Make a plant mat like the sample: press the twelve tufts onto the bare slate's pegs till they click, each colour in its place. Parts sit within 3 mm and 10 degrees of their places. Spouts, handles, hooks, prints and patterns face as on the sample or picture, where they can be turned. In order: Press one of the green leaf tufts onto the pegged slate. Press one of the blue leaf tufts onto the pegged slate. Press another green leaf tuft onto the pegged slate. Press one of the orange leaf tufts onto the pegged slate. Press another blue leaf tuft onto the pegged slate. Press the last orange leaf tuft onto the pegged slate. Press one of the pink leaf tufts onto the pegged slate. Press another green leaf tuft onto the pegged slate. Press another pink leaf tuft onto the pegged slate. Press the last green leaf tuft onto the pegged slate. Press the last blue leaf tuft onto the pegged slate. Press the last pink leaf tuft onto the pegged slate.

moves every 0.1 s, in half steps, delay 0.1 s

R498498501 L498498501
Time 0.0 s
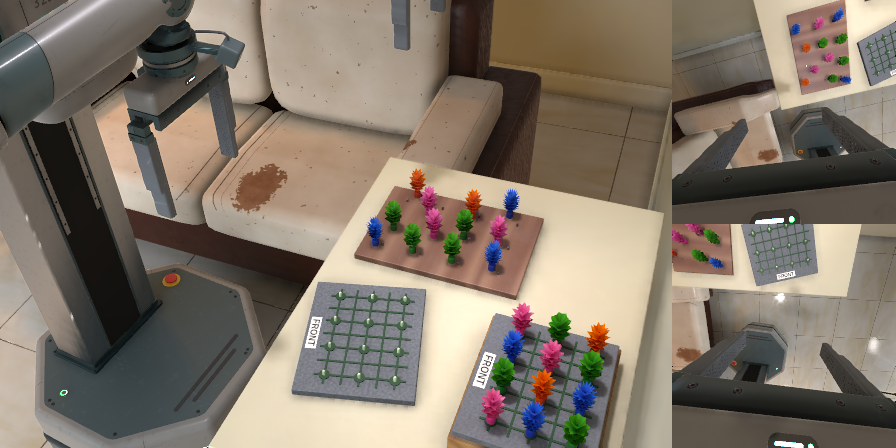C542 R445652444500600500453500412128e386596384 L524644529500600500453500412128e504590610

B503500500
B512500500
B524500500
B535500500
B542500500
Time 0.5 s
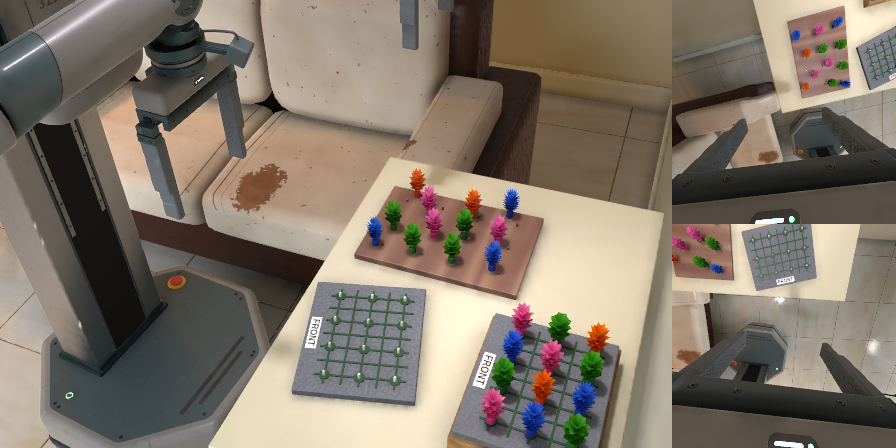C542 R450652442500600500453500412128e390597382 L529644526500600500453500412128e508590608

B546500500
B547500500
B544500500
B536500500
B526500500
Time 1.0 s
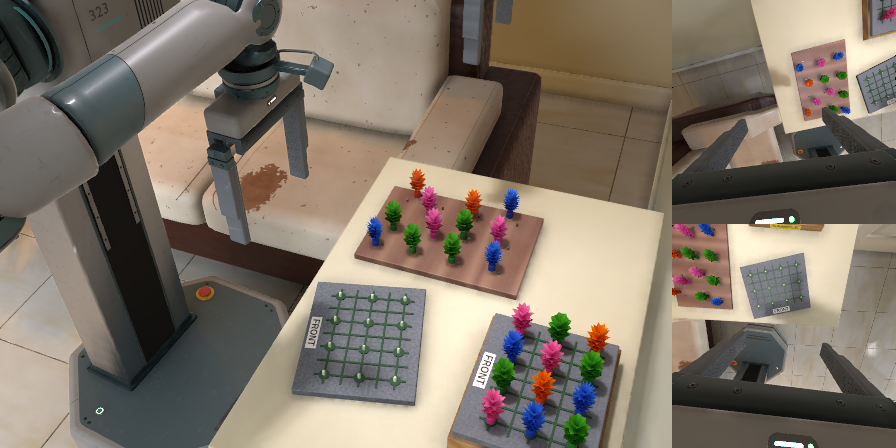C542 R472653430500600500453500412128e411596371 L551645514500600500453500412128e529590597

B515500500
hold
hold
hold
hold
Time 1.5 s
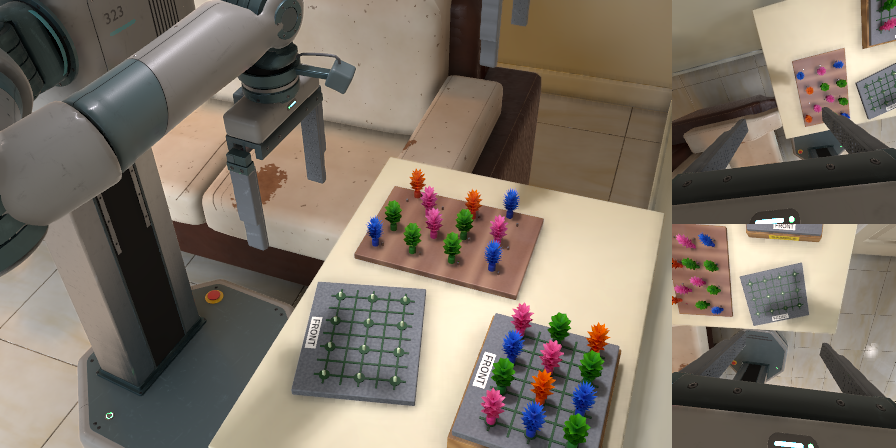C542 R476652428500600500453500412128e417596367 L555644512500600500453500412128e535590594

hold
hold
hold
hold
hold
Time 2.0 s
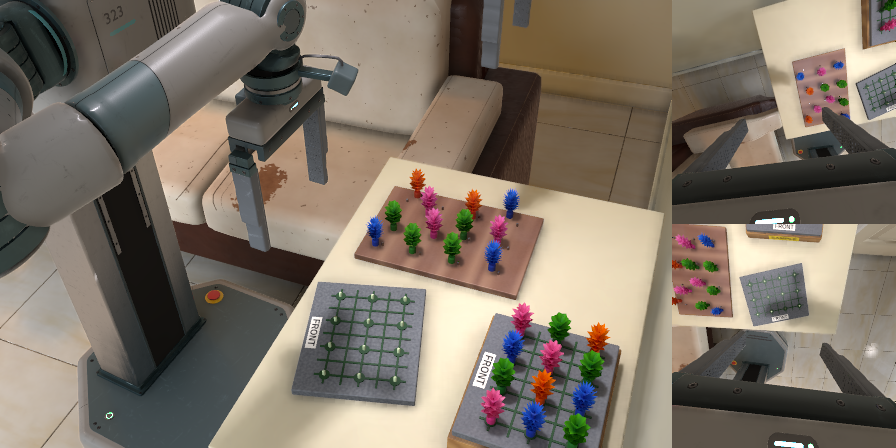C542 R476653428500600500453500412128e417597368 L556644512500600500453500412128e535590593

hold
hold
R491498486 L493510488500498500460
R482498471 L484522475500496500460
R467498443 L474546450500492500460
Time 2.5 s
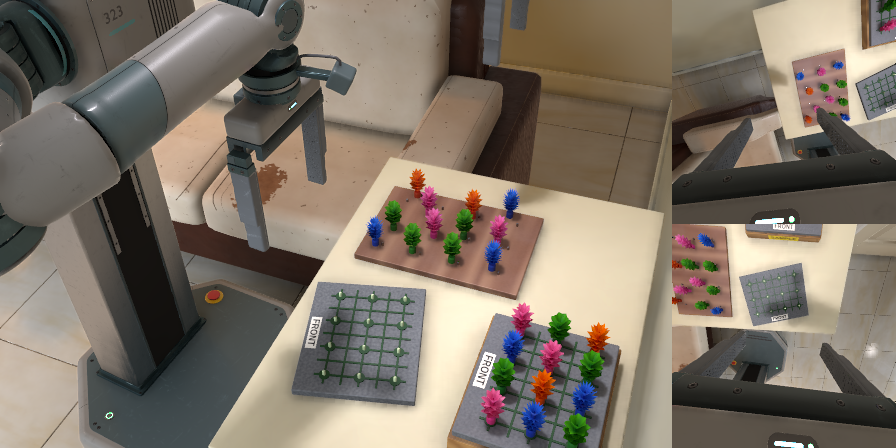C542 R476652427500600500453500412128e417597367 L555645511500600500453500412095e535590593

R453500418 L462566429500488500460
R444500396 L455584413500484500460
R439500385e387522467 L451590403500482500500
R436498380e383522472 L450592402500480500500
R434498381e386518480 L450592402499480498500
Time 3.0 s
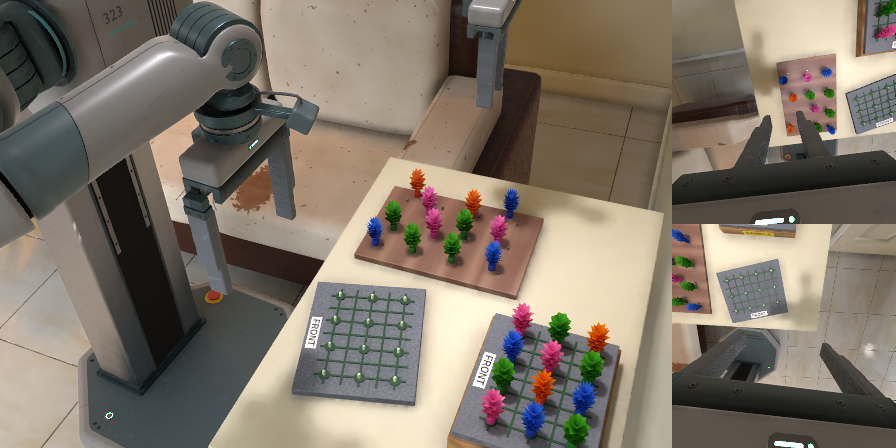C542 R466653408500600501453501412128e399601361 L547661495500600501462500407042e538596581

R434498381 L451594403499478498500
R435498382 L452596405497478499500e506546404
R436498384 L452598409498478501500e501546400
R440498389 L456600414498480501500
R445498402 L464596431498484501500
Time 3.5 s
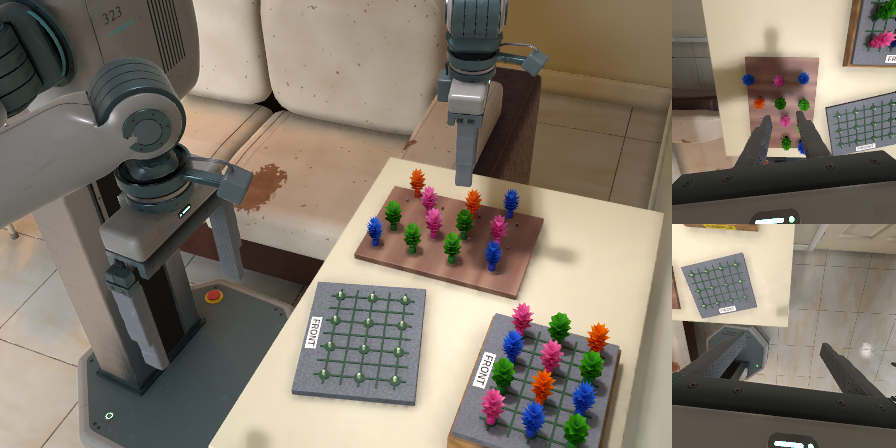C542 R452653383500600501453501412128e375605358 L537681475500600501478501403042e540604561

R455498417 L474588448497488499500
R465498441 L484568470497492499500
R477496460 L491548486499494498500
L495526496
R493496493
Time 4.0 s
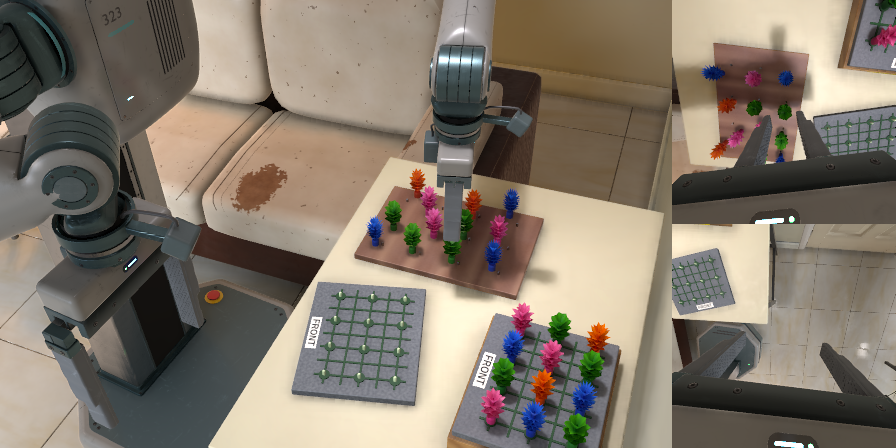C542 R444653368500600501453501412128e363608359 L532697465500600501485501401042e539614549

hold
hold
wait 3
R500496504 L499498506
R500496507 L499496506
hold
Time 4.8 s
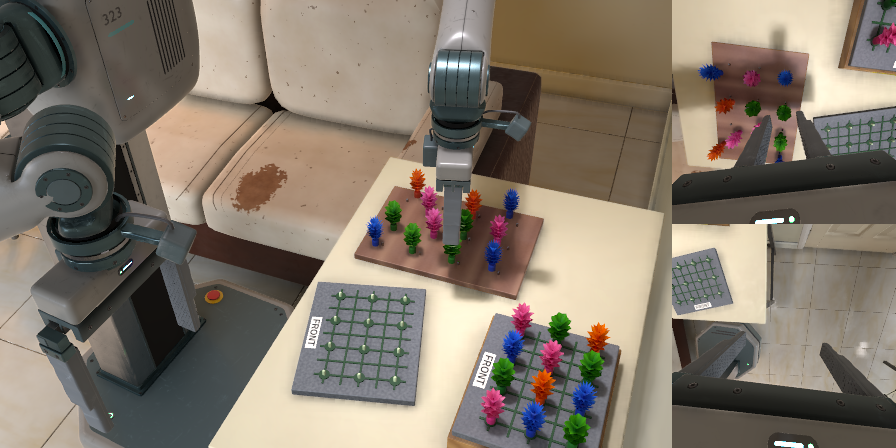C542 R443652367500600500453500412128e362609359 L532698465500600501485501401042e539615549

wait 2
L499498503
hold
L499500503
L501510502
L503526501
L503546501498500501500
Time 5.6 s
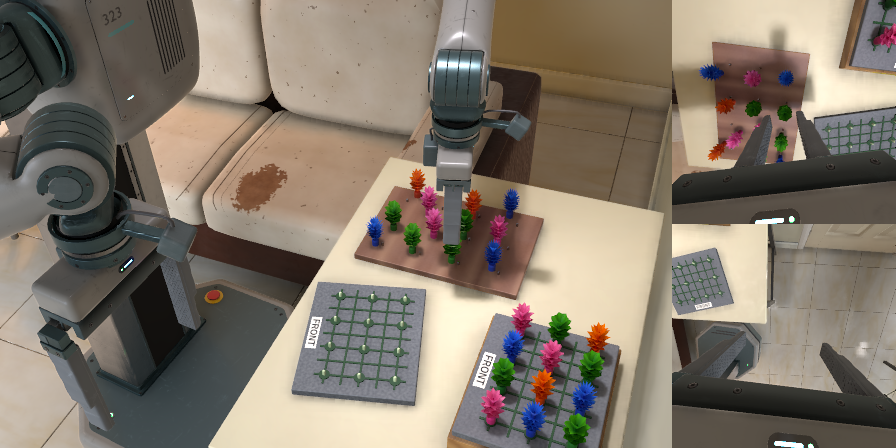C542 R443652367500600500453500412128e362609359 L532698466500600500485501401042e539615549

L501558502
L499554503
L498542501
L498524501
hold
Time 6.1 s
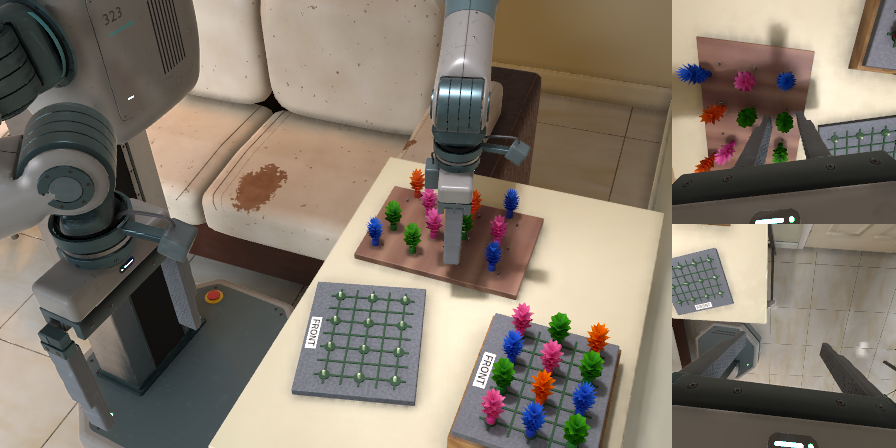C542 R443652367500600500453500412128e362609359 L533709465500600500485500401042e539621548

hold
L499498503500500500460
L499498503500500500460
L499498503500500500469
hold
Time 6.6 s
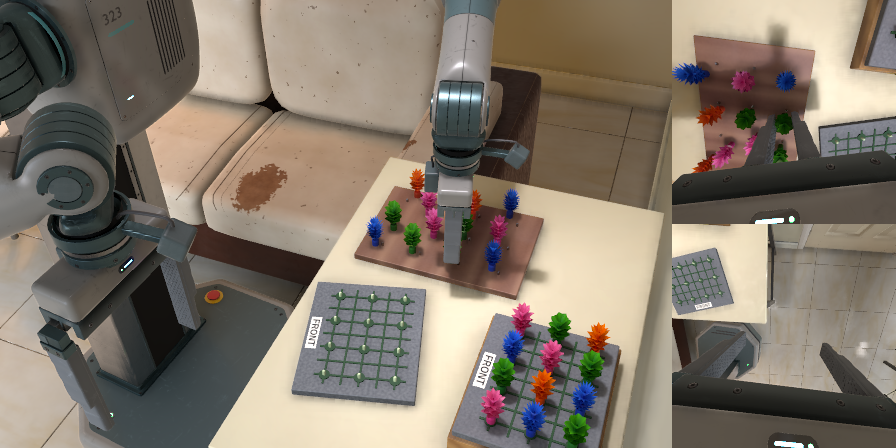C542 R443652367500600500453500412128e362609359 L533710465500600500485500401026e539622548

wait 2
L499484503
L499464503
L499432503
L496408498
L486402471
L472414440e484448437
